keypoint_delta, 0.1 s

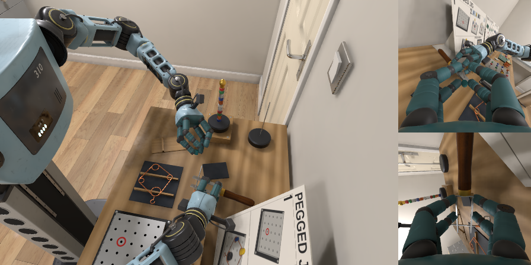R 39 641 337, 32 50 81, -19 87 -46, 24, tips 18 -20 130, 19 20 130, -19 20 130, -19 -21 130. L 3 565 434, 30 23 -93, -84 -40 -37, 10, tips 18 14 131, 19 -12 130, -19 -14 130, -19 14 130. Base. Camera 699, 0 76 65, 100 -1 0

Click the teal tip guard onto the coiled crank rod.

R500502499497511494503486508t500526488i501459475m501459474r501542472 L499505498505501501497497497t500500500i500500500m500501500r500499500 B500500500
